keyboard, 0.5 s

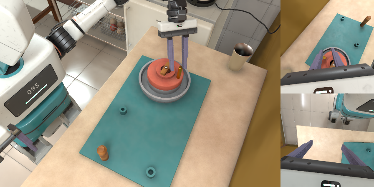R -347 614 156, 0 100 0, 55 0 84, 128. L 142 642 538, 10 86 -50, -98 -1 -20, 38. Camera 1837, 0 84 54, 100 0 0

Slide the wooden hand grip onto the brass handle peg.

L> a78 f8 s82 z23
